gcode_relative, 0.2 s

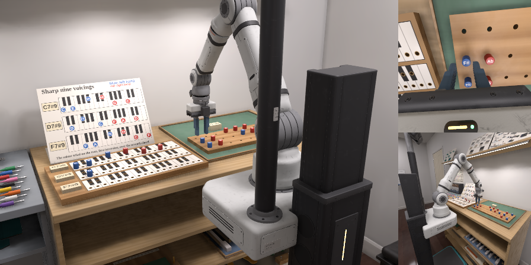R 551 -16 73, -1 1 -100, 0 -100 -1, 31. Base. Camera -757 701 586, 83 -45 -33, -48 -88 -2

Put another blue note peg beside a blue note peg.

G91 G1 X-0.1 Y-2.7 Z-6.3 A-0.1 B-0.2 C-0.5 S31.3
